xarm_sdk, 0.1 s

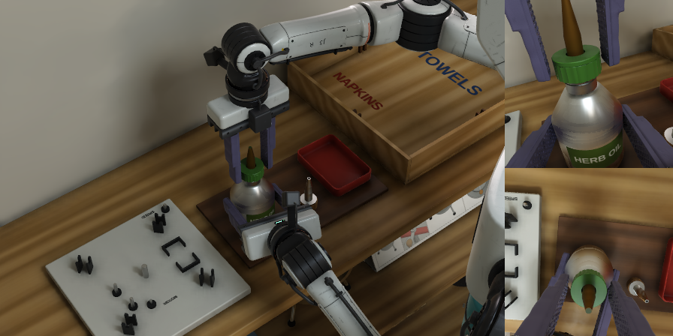R 557 -40 963, 0 0 -100, -49 -87 0, 53. L 559 -42 877, 71 -60 -37, -64 -76 0, 79. Base. Camera 48 831 2013, 35 -60 -72, -88 -47 -3
right.set_servo_cartesian([556.7, -39.9, 963.2, -179.9, 0.1, -29.5])
right.set_gripper_position(350)
left.set_servo_cartesian([559.3, -42.0, 876.8, -180.0, -68.1, -40.2])
left.set_gripper_position(524)
base.move(0.0, 0.0, 0.0)

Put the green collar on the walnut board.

right.set_servo_cartesian([556.4, -39.8, 961.7, -179.9, 0.1, -50.9])
left.set_servo_cartesian([559.3, -42.0, 877.1, -180.0, -68.1, -40.1])
left.set_gripper_position(459)
base.move(0.0, -0.1, 0.0)
